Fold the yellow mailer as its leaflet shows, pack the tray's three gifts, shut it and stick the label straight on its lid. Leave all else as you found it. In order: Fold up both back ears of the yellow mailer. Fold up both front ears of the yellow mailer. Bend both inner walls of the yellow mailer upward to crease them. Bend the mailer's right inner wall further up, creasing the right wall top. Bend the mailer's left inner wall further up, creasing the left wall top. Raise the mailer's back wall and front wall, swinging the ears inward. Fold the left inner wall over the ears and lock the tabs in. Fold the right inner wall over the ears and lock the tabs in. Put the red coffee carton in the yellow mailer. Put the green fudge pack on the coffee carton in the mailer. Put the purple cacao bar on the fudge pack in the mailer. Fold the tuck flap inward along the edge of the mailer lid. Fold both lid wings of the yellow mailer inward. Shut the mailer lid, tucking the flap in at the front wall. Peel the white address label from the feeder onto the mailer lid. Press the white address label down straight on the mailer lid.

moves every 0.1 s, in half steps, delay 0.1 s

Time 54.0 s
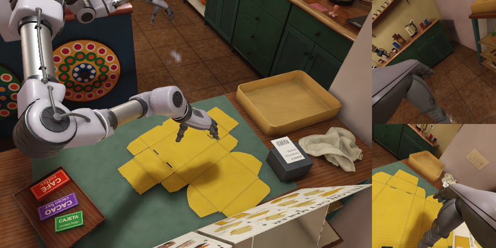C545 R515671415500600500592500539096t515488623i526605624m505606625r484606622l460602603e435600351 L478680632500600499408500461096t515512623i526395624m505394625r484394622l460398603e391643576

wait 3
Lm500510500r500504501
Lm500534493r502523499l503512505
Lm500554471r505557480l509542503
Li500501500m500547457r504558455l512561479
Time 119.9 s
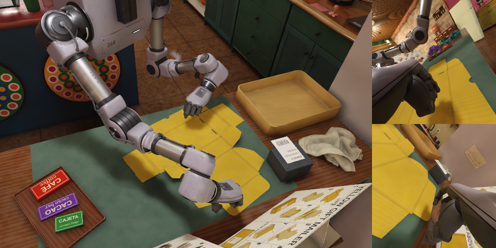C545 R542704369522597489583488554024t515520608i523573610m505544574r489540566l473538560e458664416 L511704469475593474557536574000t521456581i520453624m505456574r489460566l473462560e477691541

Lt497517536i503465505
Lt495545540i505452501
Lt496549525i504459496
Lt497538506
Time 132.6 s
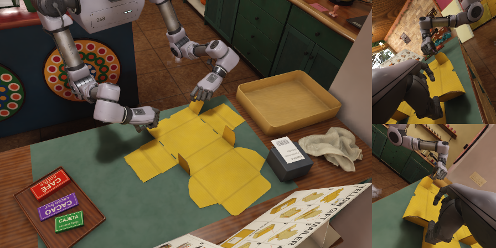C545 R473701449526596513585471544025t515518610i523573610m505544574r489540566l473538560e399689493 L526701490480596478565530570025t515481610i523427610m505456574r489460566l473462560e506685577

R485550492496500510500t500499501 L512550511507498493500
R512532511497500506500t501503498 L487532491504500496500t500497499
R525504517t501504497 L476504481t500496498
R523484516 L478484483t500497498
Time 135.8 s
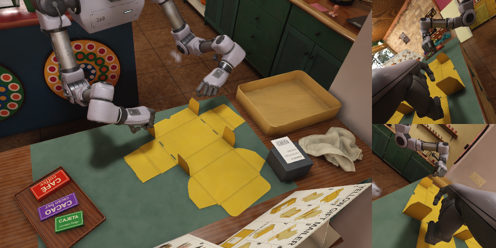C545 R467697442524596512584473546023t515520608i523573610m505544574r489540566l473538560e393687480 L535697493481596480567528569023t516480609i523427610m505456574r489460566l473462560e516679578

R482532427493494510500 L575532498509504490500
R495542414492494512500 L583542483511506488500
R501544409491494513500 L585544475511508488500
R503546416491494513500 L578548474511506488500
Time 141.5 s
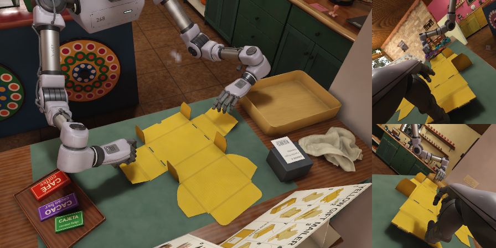C545 R458697408531593522576463554023t516521609i523573610m505544574r489540566l473538560e388671451 L550697478472593477572537559096t515511623i526395625m505401626r485406624l464413610e525671555

Lr499488498l497488495
hold
Rt500499500 Ll499493497
Rt499496505i500505507m500500507r500499502 Ll499494497
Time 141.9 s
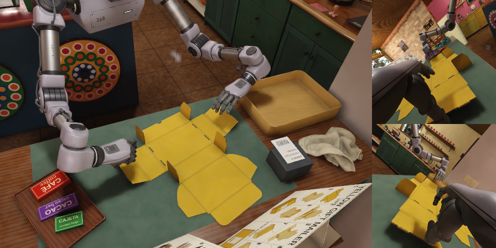C545 R458697408531593522576463554023t516520609i523573610m505544574r489540566l473538560e388671451 L550697478472593477572537559096t515512623i526395624m505394625r484394622l461402606e525671555

Rt499488513i501516515m500508528r500499518l501498508
Rt499476514i502526513m500535546r500515543l500504531
Rt500473508i502521506m500558540r497547552l494532547
Ri501514499m500551519r495559534l487564531
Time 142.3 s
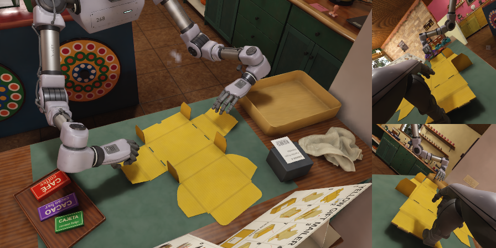C545 R458697408531593522576463554077t514496624i525600626m505577623r488557612l472544595e388671451 L550697478472593477572537559096t515512623i526395624m505394625r484394622l460398603e525671555

Rr496544510l489554510
Rt500497499i500503499m500510499r498520499l494528496
Rr499511498l498507497
Rl499505498
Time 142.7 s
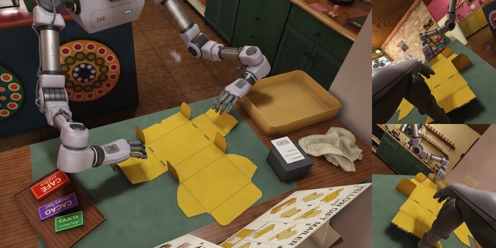C545 R458697408531593522576463554096t515488623i526606624m505606625r484602622l461599605e388671451 L550697478472593477572537559096t515512623i526395624m505394625r484394622l460398603e525671555

Rt500507501i499493501m500497500r500499499l500499500 L494498495t500498501i500505501m500502500r500502500l500501501
R497502497t500511501i499490501m500494500r501493500l501498501 L468490476t500495501i499508501m500506500r500506500l501504502
R494502495t500512501i499489501m500491500r501490500l501495502 L440480456499502501500t500492501i499510500m500509500r501508500l501506503
R490502493t500511500i499490500m500490500r501490500l501494502 L424476444t500490501i499509500m500510500r501510500l501506503
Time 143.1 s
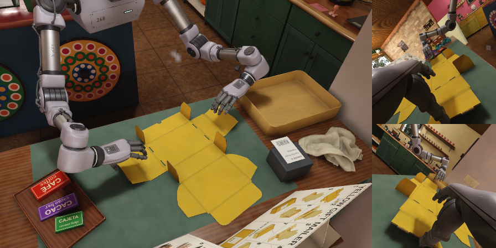C545 R458697407531593522576463553084t515498624i525596625m505600625r485598622l462594607e388671451 L544695474471593476572537559091t515508624i525404625m505400625r484400622l461402605e521672552

R491502495t500510500i499490500m500489500r501490500l501493502 L424476444t500489501i499509500m500510500r501510500l501506503
R494504497500498500500t500511500i499490500m500489500r501490500l501494501 L425474445500502500500i499510500m500510500r501510500l502507503
R494504497t500511500i499490500m500490500r501489500l501494500 L425474445i499511500m500511500r501510500l502509502
R494502495t500511500i499490500m500490500r501489500l501494499 L427474444t500498498i499510500m500511500r501510500l502510501
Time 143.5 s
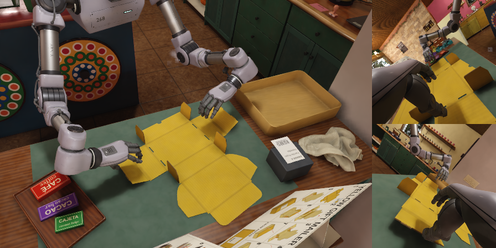C545 R456698406530593522575463554057t515512624i524582625m505586625r486584622l465580611e387670450 L528690462471593477573537558066t515497625i524417625m505414625r486413622l463412609e509675541

R493502493t500509500m500490500r501489500 L427482444499502501500t500494499i499510500m500511500r501511500l502510500
R491502495t500503500i500495500m500490500r500495500 L431510448t500491500i500505500m500507500r501511500l502509500
R493502496500498500500t500502500i500496500m500495500r500496500l500502499 L435538452t500490500i500504500m500505500r500505500l501505500
R493504496t500499500i500499500m500501500l500498499 L438554455t500489500m500504500r500503500l501505500
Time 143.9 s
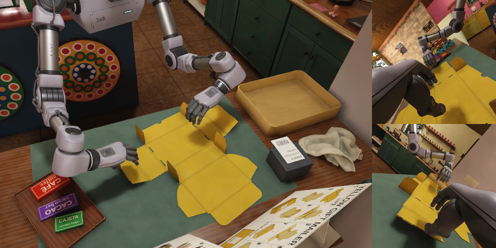C545 R454698405530593522575463555040t515519624i523574625m505574625r487575622l466577610e386669449 L514691451470593477573538557048t515488625i523426625m505425625r487426622l466424609e496675531

R493504496t501511498i500494499m500498499l501496500 L444558457t500499500m500501500
R491502495t500500501i500499500m500498500l500500499 L455566467t500490499i499507499m500504499
R493502496t500502500i500498500m500499500l500498500 L471566479t500499500i500501500m500501500r500501500
Rt500497501i500502501m500499501 L487542491t500499500
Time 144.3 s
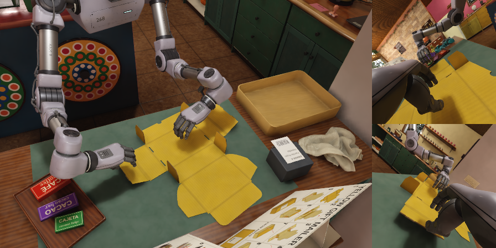C545 R453699404530593522575463555035t515522624i523571625m505573625r487573622l466575609e386669449 L504704444470592477573538557035t515479624i523430625m505428625r487427622l466427609e488675528

Rt500499500i500501500 L497514497t500499500
Rm500499500 Lt500498500
hold
hold
R500508500 L500504500
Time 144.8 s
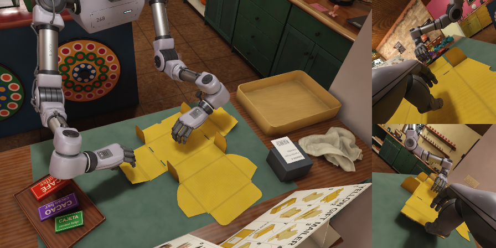C545 R453699404530593522575463555036t515521624i523572625m505572625r487573622l466573609e386669449 L504706443470592476573538557036t515479624i523428625m505428625r487427622l466427609e487675528

R506540503 L500520500
R512566508 L501536501
R525554520 L500538503
R535522527 L501526501
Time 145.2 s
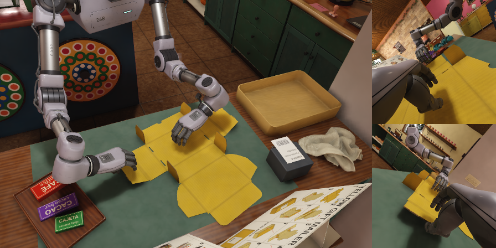C545 R454708405530593522575462555036t515521624i523572625m505572625r487573622l466573609e389671451 L504711443470592476573538557035t515478624i523428625m505428625r487427622l466427609e488675528

R540500531 L500518500
R537490531 Lt499507501
R530478527 Lt498510502
R522466520 L494512503t498512502
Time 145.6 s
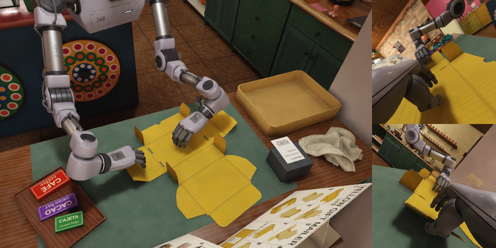C545 R463706412530593522575463555037t515520624i523572625m505572625r487573622l466573609e393674455 L505712443471593476573538557028t516471623i523428625m505428625r487427622l466427609e488675528

R519458518 Lt498514503
R524454519t500503500 Lt498515503
R526452521 Lt498515502
R531456525t500505500 Lt498516502
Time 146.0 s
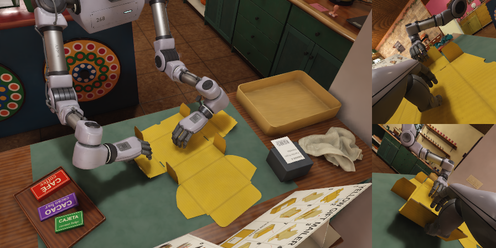C545 R467698415530593522575463555039t515518625i523572625m505572625r487573622l466573609e395674456 L504712443471593476573538557030t516473624i523428625m505428625r487427622l466427609e488675528

R537458531 Lt498517502
R540464534t501505499 Lt497518502
R541472535 Lt497519502
R538480532t501504499 Lt497520501
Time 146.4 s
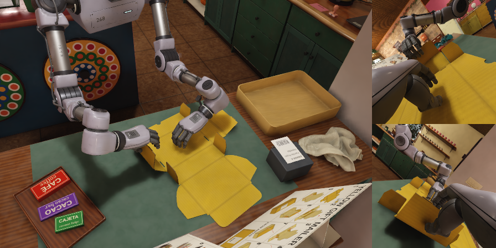C545 R475690421530593522575463555036t515521625i523572625m505572625r487573622l466573609e402675460 L504711443471593476573538557031t516474624i523428625m505428625r487427622l466427609e488675528

R525490520 Lt497520501
R503492506 Lt497520501
R472476483 Lt497520501
R450456466 L496516507
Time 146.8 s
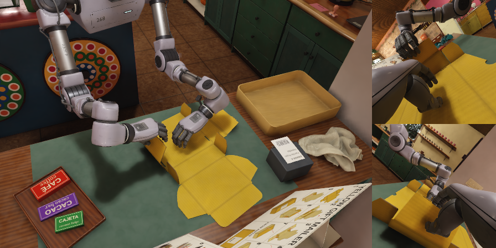C545 R478687424530593522575463555035t515522624i523572625m505572625r487573622l466573609e403675459 L505711443471593476573538557034t515476624i523428625m505428625r487427622l466427609e488675528

R441442457t500501500 L497508506t498521501
R452442467 L500496508
R485460492t500499500 L511476515
R521484516t500498500 L525460526
